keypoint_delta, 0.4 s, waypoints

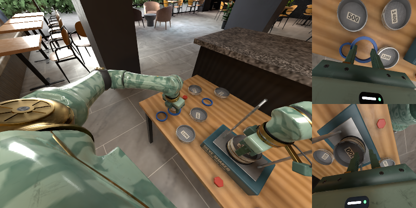R 333 414 132, 0 100 0, -94 0 -34, 30. L 106 469 383, 20 96 18, 67 0 -74, 40. Base. Camera 575, 0 74 67, 100 0 0

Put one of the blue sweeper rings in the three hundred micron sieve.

R521505415500501501502501497 L549475415502500491501500501 B500500500
